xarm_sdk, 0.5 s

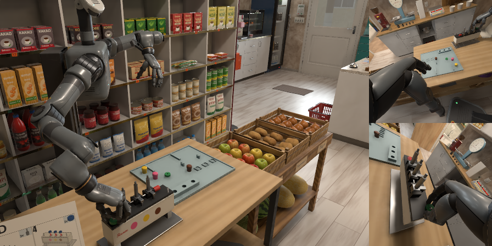R 168 -779 997, 0 1 -100, 100 -9 0, 18, tips 18 29 123, 25 62 123, 6 65 123, -13 40 63. L 320 -36 1220, -37 -11 -92, -69 69 19, 96, tips 17 13 122, 29 -106 123, 6 -107 125, -18 -107 121. Base. Camera 260 -1512 1616, 16 90 -40, 99 -17 0
right.set_servo_cartesian([167.8, -778.9, 997.4, -179.9, -0.3, 84.7])
right.set_gripper_position(163)
right.move_thumb(17.9, 28.6, 123.0)
right.move_index(24.9, 62.2, 123.3)
right.move_middle(5.6, 64.9, 123.2)
right.move_ring(-13.2, 40.2, 63.0)
left.set_servo_cartesian([319.7, -35.7, 1220.1, 168.5, -19.5, -131.1])
left.set_gripper_position(850)
left.move_thumb(16.9, 12.6, 122.0)
left.move_index(29.1, -106.0, 123.5)
left.move_middle(5.6, -106.9, 124.6)
left.move_ring(-18.0, -107.0, 121.0)
base.move(0.0, 0.0, 0.0)

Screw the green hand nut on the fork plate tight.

right.set_servo_cartesian([168.4, -778.7, 997.8, -179.4, 0.0, 24.9])
right.set_gripper_position(32)
right.move_thumb(19.5, 49.3, 116.2)
right.move_index(24.1, 54.8, 121.1)
right.move_middle(5.6, 55.4, 120.6)
right.move_ring(-13.2, 41.2, 57.1)
left.set_servo_cartesian([320.1, -35.2, 1220.0, 168.5, -19.5, -131.1])
base.move(0.2, 0.0, 0.1)
